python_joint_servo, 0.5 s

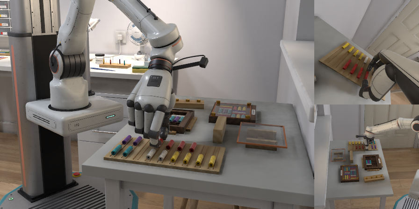R joints 3 24 97 -59 55 71, 697 -130 13, 0 0 -100, 49 -87 0, 19, tips 24 37 154, 24 95 156, 9 61 101, -14 57 90, -30 56 81. Torso joints 313. Base. Camera 1339 -787 377, -68 68 -27, 71 71 1
arm.servo_j([0.045, 0.418, 1.687, -1.022, 0.956, 1.240])
arm.gripper.move(0.019)
arm.move_thumb(0.024, 0.037, 0.154)
arm.move_index(0.024, 0.095, 0.156)
arm.move_middle(0.009, 0.061, 0.101)
arm.move_ring(-0.014, 0.057, 0.090)
arm.move_little(-0.030, 0.056, 0.081)
torso.move(0.313)
base.move(0.000, 0.000, 0.000)

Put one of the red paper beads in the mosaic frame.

arm.servo_j([0.045, 0.307, 1.757, -0.941, 0.866, 1.060])
arm.gripper.move(0.005)
arm.move_thumb(0.024, 0.041, 0.153)
arm.move_index(0.024, 0.092, 0.155)
arm.move_middle(0.009, 0.062, 0.092)
arm.move_ring(-0.014, 0.059, 0.083)
arm.move_little(-0.030, 0.058, 0.076)
